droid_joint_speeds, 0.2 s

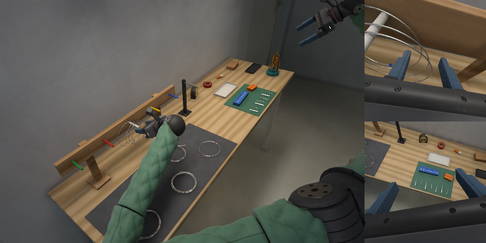R joints 81 64 -36 125 -87 85 6, 628 -287 423, 61 44 -66, 73 -64 25, 110. L joints 49 70 -45 127 -159 83 73, 755 465 134, 82 38 -44, 42 -91 0, 54. Torso joints 500. Base. Camera -9 648 763, 70 -35 -62, -48 -88 -5

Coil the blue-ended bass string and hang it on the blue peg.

[0.00, 0.00, 0.00, 0.00, 0.00, 0.00, 0.00, 0.00, 0.00, 0.00, 0.00, 0.00, 0.00, 0.00, 0.00, 0.87, 0.000, 0.000, 0.000, 0.00]
